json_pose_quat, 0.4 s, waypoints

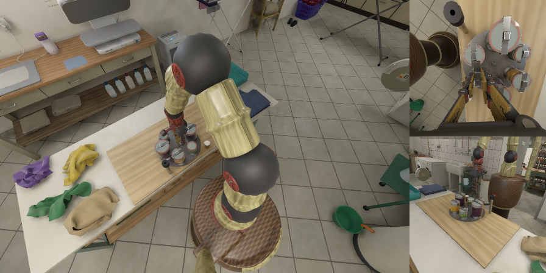R 484 -16 194, 0 1 -100, 100 6 0, 17. Camera 32 151 1007, 42 -31 -85, -59 -80 0
{"arm": {"position": [0.484, -0.016, 0.194], "rotation": [0.004, -0.687, -0.726, -0.002], "gripper": 0.017}}

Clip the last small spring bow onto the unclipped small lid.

{"arm": {"position": [0.477, -0.074, 0.153], "rotation": [0.000, -0.693, -0.721, 0.000], "gripper": 0.008}}
